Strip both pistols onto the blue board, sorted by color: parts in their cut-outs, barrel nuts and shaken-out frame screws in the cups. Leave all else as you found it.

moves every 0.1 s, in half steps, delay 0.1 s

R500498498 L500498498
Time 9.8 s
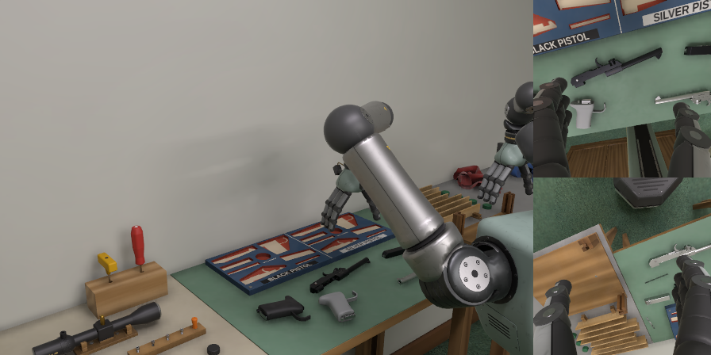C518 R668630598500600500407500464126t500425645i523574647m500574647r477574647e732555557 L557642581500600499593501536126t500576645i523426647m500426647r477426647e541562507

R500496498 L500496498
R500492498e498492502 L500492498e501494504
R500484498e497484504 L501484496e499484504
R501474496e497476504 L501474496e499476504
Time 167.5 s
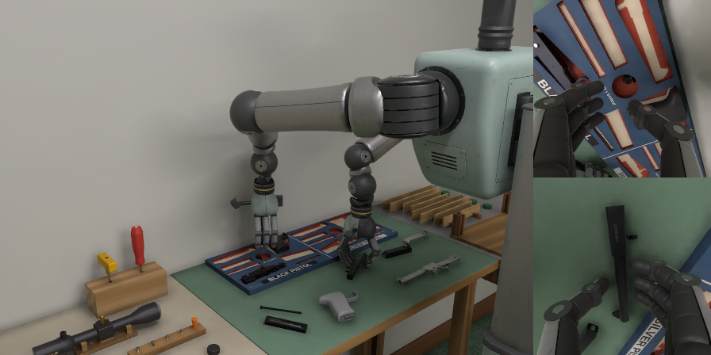C518 R566681595500600500409500541030t500475645i523522646m500523646r477523646e618574634 L498666602500600501486499599030t500517645i523469646m500469646r477470646e493559537

hold
Rt500505500i500496500m500496500r500496500
Rt500505500i500496500m500496500r500496500
Rt500505500i500496500m500496500r500496500
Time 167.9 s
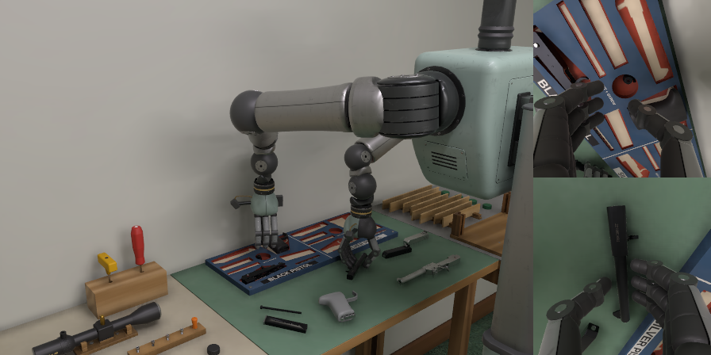C518 R566681595500600500409500541023t500478645i523519646m500519646r477519646e618574634 L498666602500600501486499599030t500517645i523469646m500469646r477470646e493559537

Rt500505500i500496500m500496500r500496500
Rt500506499i500496500m500496500r500496500
Ri500496500m500496500r500496500
Rt500506499i500495500m500496500r500496500
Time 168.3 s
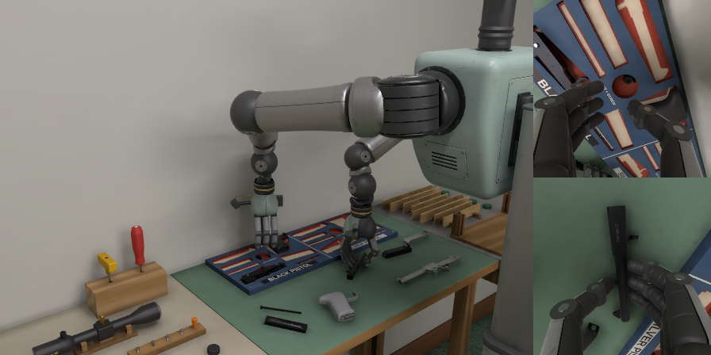C518 R566681595500600500409500541015t500482645i523515646m500515646r477514646e618574634 L498666602500600501486499599030t500517645i523469646m500469646r477470646e493559537

Rt500505500m500496500r500496500
Rt500499500i500495500m500495500r500495500
Rt500506498i500498499m500498499r500498499
Rt500516493i500493497m500493497r500493497
Rt500526486i500489494m500489494r500489494
Rt500527485i500487494m500487494r500487494
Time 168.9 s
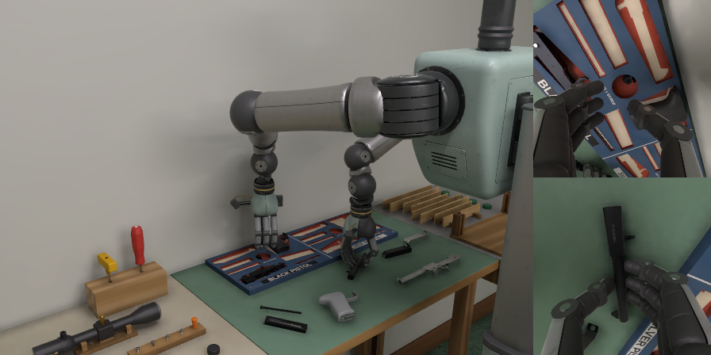C518 R566681595500600500409500541010t500483645i523511646m500511646r477511646e618574634 L498666602500600501486499599030t500517645i523469646m500469646r477470646e493559537

Rt500526486i500487494m500486494r500486494
R502498500
R502492500
R502486498t500525487
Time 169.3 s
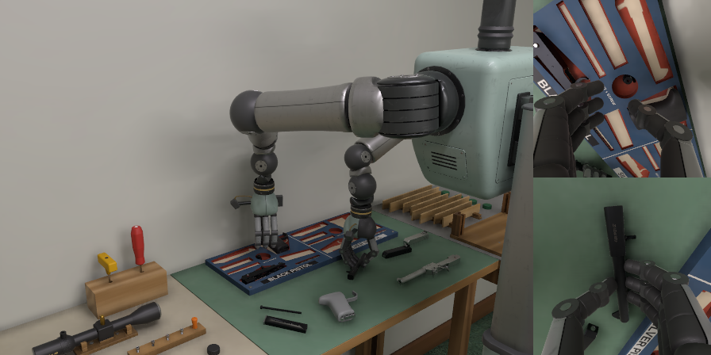C518 R566681595500600500409500541008t500485644i523511646m500511646r477511646e618574634 L498666602500600501486499599030t500517645i523469646m500469646r477470646e493559537

R500480498
R502476498
R503470496
R501456490496504503500
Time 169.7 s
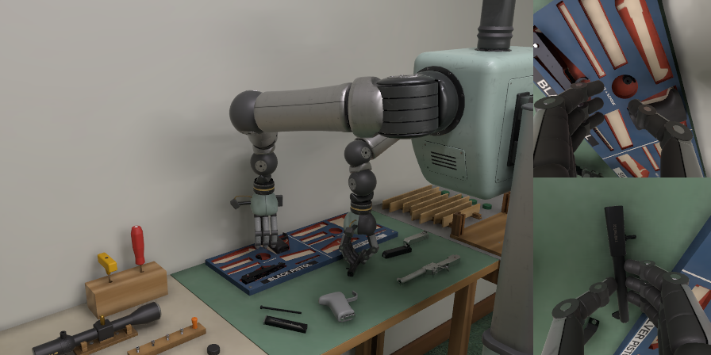C518 R566677596500600500409500541008t500486644i523511646m500511646r477511646e618572635 L498666602500600501486499599030t500517645i523469646m500469646r477470646e493559537

R498442482485512510500
R495442463463530521500
R495452447444548529500e626522539
R500460441432554529500e646542525
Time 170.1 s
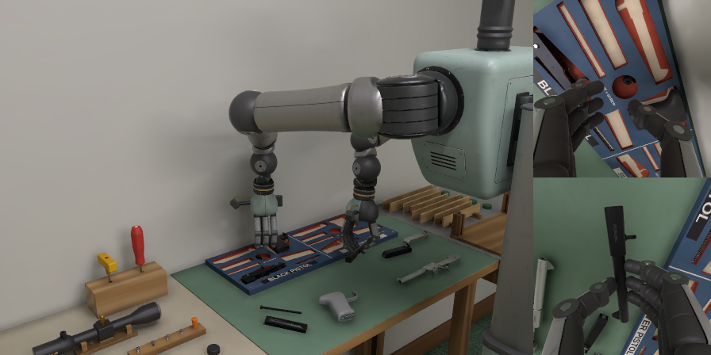C518 R564667590491599487414499551008t500486644i523511646m500511646r477511646e628570640 L497666602500600501486499599030t500517645i523469646m500469646r477470646e493559537

R501466444424552526500e649556505 L508496497502498498500
R506476452417548521500e641560488 L521494493505490491500
R513486459413544517500 L541492483513480479500
R522498473410538510500 L574486471521462460500
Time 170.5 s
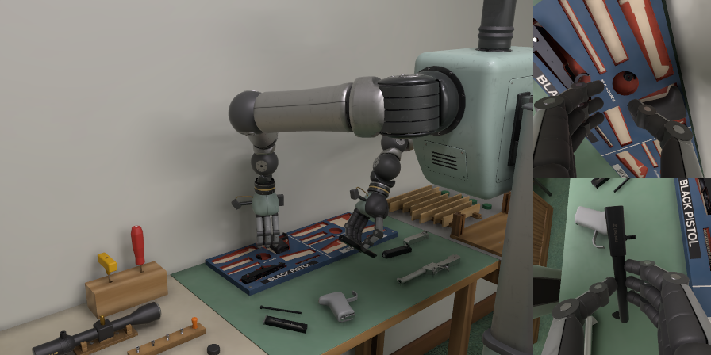C518 R564659578461575446438522576008t500486644i523511646m500511646r477511646e658581642 L500666602502600502483498599030t500517645i523469646m500469646r477470646e491559535

R532502484406532506500 L604478459526446441500
R540492499409522504500 L613478452524442428500
R547480510417514503500 L610484448520442422500
R539476513437508502500 L603496441513446415500e502564361
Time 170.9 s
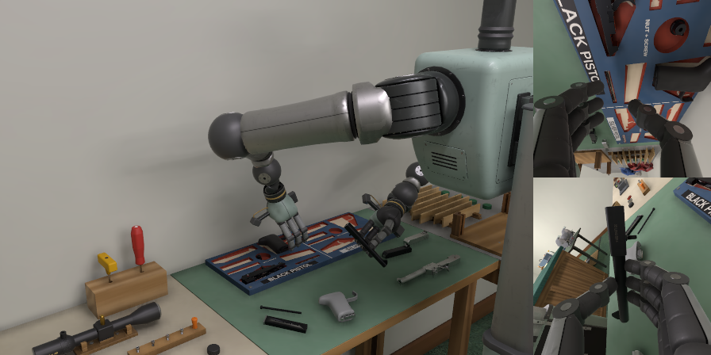C518 R569656574443527422453567558008t500486644i523511646m500511646r477511646e677593633 L521662595535590525448496585030t500517645i523469646m500469646r477470646e483568509

R525480509462504501500e515522478 L593502436508454412500e516558377
R512488504482502500500e506516487 L583498424504460408500e525556388
L571490417500466405500
R500496498 L557484403495474400500
